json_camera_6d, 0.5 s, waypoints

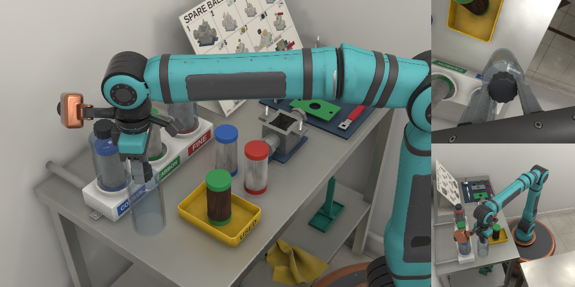R -153 55 1152, 2 75 66, -7 66 -75, 40. Camera 1815, -2 -75 -66
{"arm": {"position": [-0.153, 0.055, 1.152], "rotation": [0.998, 0.031, -0.064, -0.068, 0.658, -0.750], "gripper": 0.040}}

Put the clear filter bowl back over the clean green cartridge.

{"arm": {"position": [-0.155, -0.006, 1.099], "rotation": [0.997, -0.063, 0.047, 0.077, 0.656, -0.751], "gripper": 0.031}}
